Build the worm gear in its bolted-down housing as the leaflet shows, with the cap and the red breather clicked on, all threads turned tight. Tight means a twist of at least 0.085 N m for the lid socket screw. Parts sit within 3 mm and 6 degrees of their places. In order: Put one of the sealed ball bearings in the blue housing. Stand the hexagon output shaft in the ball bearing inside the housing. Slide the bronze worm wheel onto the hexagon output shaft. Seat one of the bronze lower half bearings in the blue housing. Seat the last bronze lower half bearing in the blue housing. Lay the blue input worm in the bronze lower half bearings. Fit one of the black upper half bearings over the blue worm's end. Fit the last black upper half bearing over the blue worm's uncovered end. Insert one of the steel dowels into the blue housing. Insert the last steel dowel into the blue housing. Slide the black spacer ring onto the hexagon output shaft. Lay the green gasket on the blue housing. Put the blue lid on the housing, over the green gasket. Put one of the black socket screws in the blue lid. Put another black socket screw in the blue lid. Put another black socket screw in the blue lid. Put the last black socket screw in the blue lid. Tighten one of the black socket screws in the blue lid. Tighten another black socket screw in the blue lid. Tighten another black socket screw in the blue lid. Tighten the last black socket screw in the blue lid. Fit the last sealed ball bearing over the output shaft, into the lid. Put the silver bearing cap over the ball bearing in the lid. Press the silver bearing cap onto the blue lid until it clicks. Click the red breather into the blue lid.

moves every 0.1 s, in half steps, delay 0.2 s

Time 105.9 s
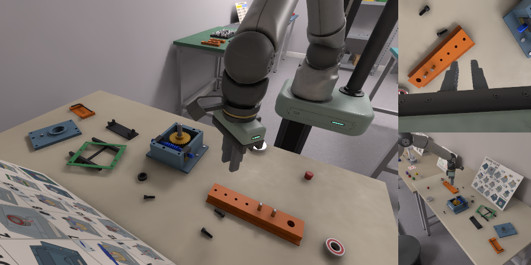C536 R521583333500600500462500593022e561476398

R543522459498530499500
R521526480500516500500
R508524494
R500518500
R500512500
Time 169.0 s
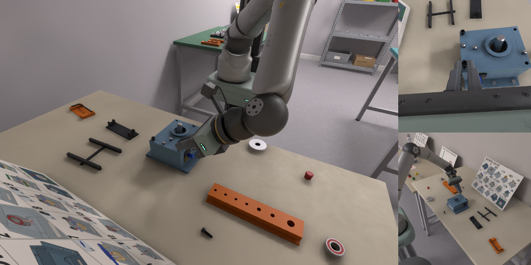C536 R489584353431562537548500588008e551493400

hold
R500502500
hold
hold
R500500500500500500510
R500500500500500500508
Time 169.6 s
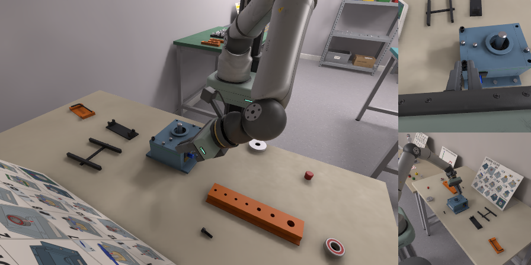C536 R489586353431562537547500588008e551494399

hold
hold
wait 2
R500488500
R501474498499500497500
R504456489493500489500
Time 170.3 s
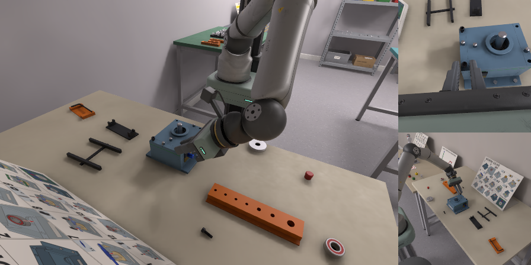C536 R489586353431562537548500588016e551494400

R507452477485500481500
R513478460473502466500
R519510443464504450503
R521524435461504445500
R524524432460504443500
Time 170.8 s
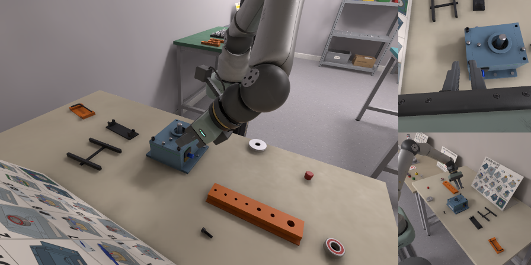C536 R492578346447580526549504587016e542484406

R524526432460506441500
R522522432460506443504e406504511
R524520432460504441500e400512512
R526516433463504440500e398526509
R526516433463506440500e394540508
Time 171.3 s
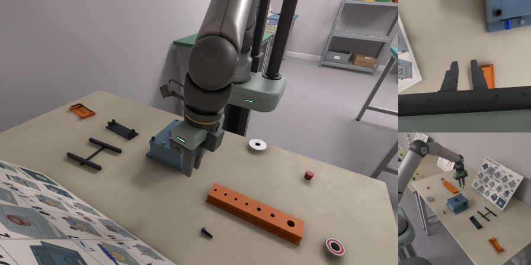C536 R497584329492600497555507583020e524484408

R524514434464506442500e393554507
R519520441467504445500e400568503
R516526451473504453503e416574500
R509530471484502472500
R503530490493500489500
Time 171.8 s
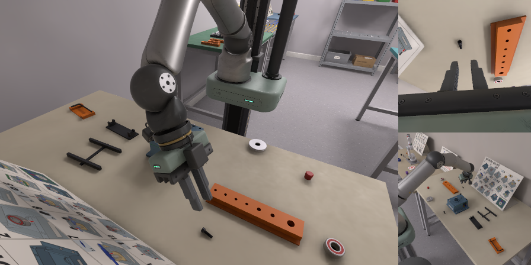C536 R504589310546581463562501579022e493500409

R503522499497500497500
R502516501
hold
hold
hold
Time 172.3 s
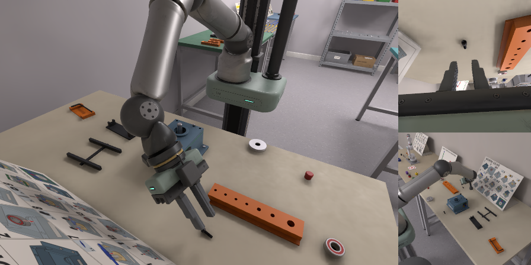C536 R505595308552574458562500578023e490505408

R500510500
R500522500500498500500
R502530501500496500500
R501536503500496500500
R501530503
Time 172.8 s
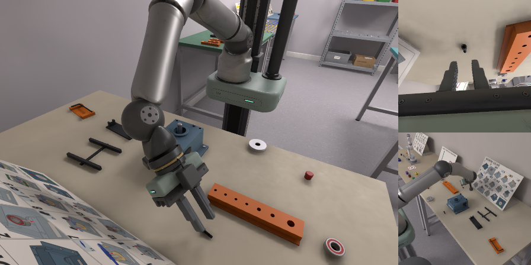C536 R505597308552574459562500579023e489506408

R500520500500498500500
hold
R500502500500500500500
hold
R500500500500500500476
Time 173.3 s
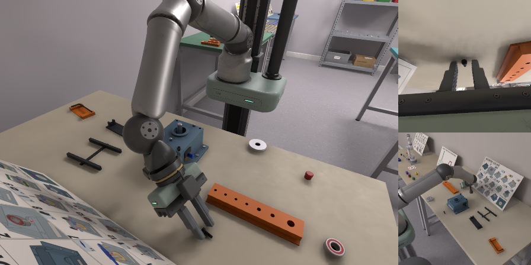C536 R506604308554574460560500580023e488511406

hold
hold
hold
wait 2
R500488500
R500472506501500503500
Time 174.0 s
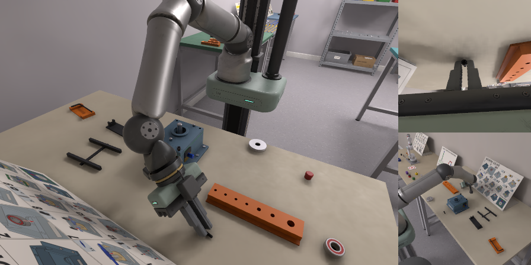C536 R506604308554574460560500580008e488511406

R498458527508500513500
R498452552517498526500
R501458582526496544500
R498470609534494557500
R496472621537494562500
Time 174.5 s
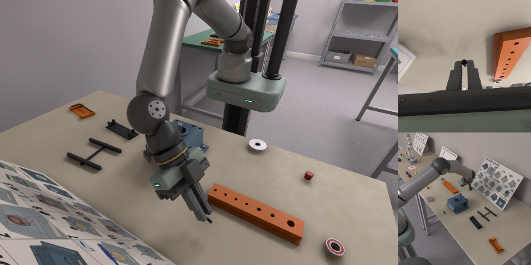C536 R505595314546582465559501580008e494499409

R494468622538496563500
R493466624541496562500
R493464624543494562500
R493460624543494562500e601470526
R493460618541496562500e587480524
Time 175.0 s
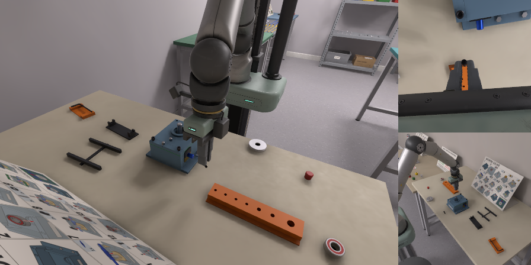C536 R504587346494600497553506585008e528474417

R494470603537496554500
R498484584532498544500
R498504552520498528500
R500522521509500511500
R498524506
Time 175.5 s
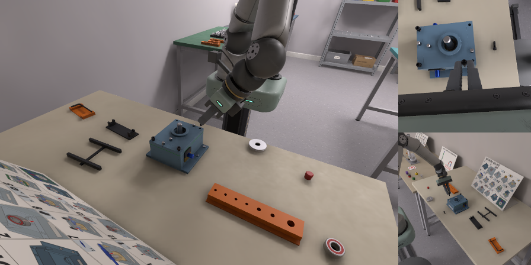C536 R503579377444578529547501588008e551470422

R500514500
R502506501
hold
hold
hold
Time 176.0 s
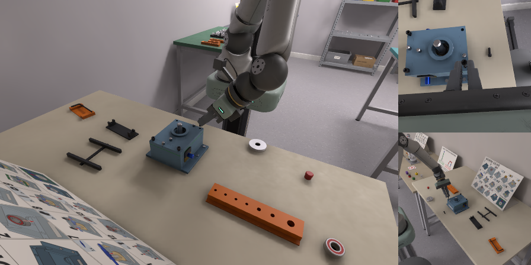C536 R503583378442576531547500588008e552472420

R500504500
R500510500
R498510499
R498508499
R500508500
R502508501
